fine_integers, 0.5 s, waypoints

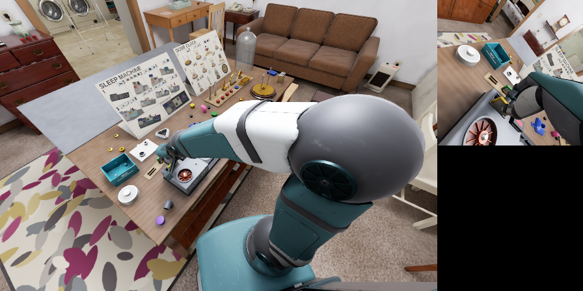R 405 253 105, 9 -8 -99, 72 69 1, 1, tips 15 38 124, 21 55 125, 4 55 125. Base. Head -13 51. Camera 14 156 652, 62 -14 -77, -23 -97 0
40544,25277,10463,11832,27855,-573,146,1530,3825,12423,2092,5488,12488,374,5453,12532,0,0,0,-2292,8827

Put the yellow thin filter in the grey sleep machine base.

40518,25357,9219,11837,27849,-579,0,1625,4842,12092,2045,4826,12229,404,5072,12365,-3,0,-1,-2296,8826
